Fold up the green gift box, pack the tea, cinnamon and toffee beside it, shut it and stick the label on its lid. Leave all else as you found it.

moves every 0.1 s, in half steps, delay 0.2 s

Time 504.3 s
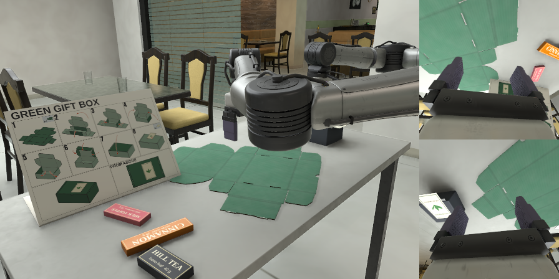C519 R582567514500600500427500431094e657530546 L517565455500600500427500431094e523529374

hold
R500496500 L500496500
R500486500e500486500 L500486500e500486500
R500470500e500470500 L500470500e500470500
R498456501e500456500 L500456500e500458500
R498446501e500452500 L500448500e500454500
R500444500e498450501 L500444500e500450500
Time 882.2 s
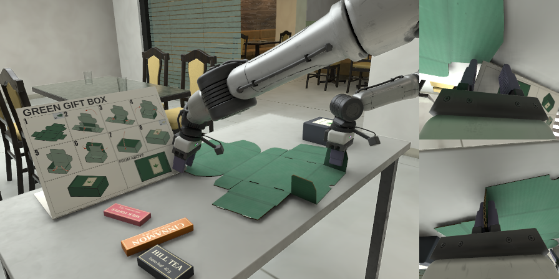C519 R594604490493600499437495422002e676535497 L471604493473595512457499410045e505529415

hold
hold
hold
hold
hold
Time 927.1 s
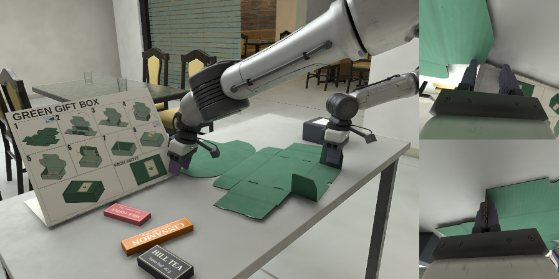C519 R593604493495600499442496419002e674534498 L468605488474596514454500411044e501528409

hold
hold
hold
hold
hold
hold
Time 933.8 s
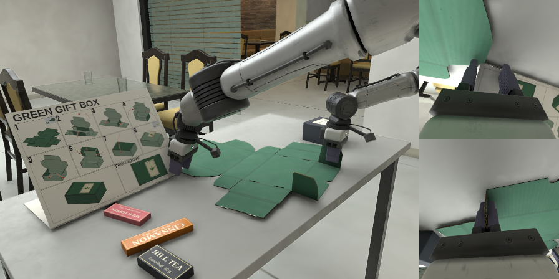C519 R593604496494600499444496418002e674534498 L469605488474596514454501411044e501528409

hold
hold
hold
hold
hold
hold
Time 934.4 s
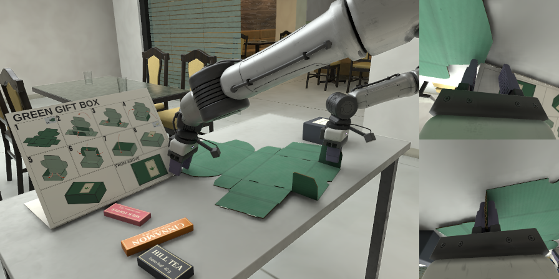C519 R593604496494600499444496418002e674534498 L469605488474596514454500411044e501528410

hold
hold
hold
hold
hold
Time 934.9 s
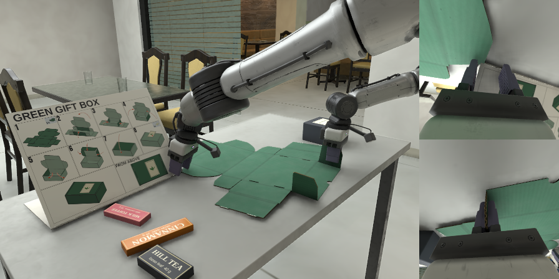C519 R593604496494600499444495418002e674534498 L469605488474596514454500411044e501528409

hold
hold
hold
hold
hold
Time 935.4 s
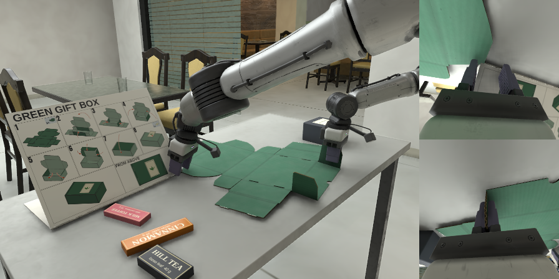C519 R593604496494600499444495418002e674534498 L469605488474596514454501411044e500528409

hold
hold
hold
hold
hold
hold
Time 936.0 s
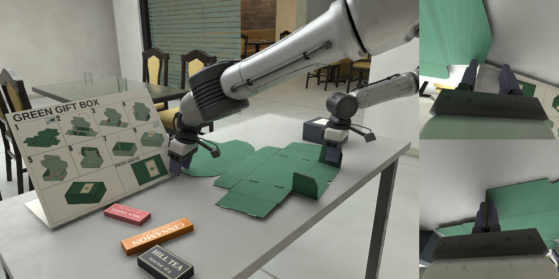C519 R593604496494600499444495418002e674534498 L469605488474596514454501411044e501528409

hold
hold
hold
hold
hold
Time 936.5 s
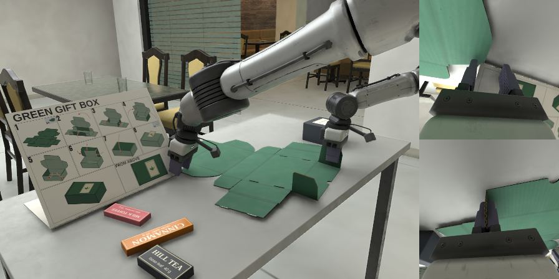C519 R593604496494600499444495418002e674534498 L469605488474596514454501411044e501528409

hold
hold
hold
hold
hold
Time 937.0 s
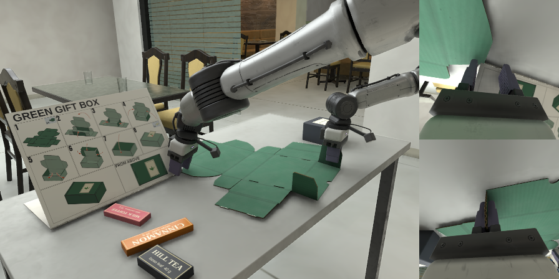C519 R593604496494600499444496418002e674534498 L468605488474596514454501411044e501528409

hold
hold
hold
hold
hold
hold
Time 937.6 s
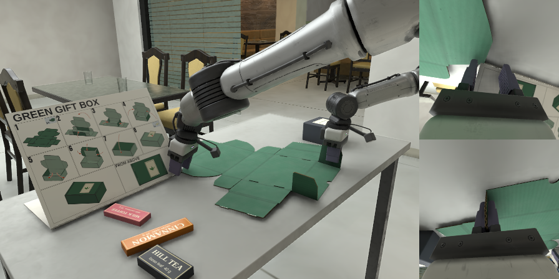C519 R593604496494600499444496418002e674534498 L469605488474596514454501411044e501528409

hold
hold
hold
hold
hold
